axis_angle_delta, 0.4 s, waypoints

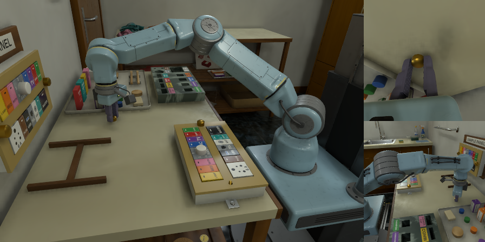R 661 -118 16, 0 0 -100, 50 87 0, 21. Camera 576 600 388, -17 -86 -48, -98 19 2

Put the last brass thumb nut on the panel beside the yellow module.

position: -0.6 0.8 3.2; rotation: 0.01 0.02 1.00 2.0; gripper: 1.6
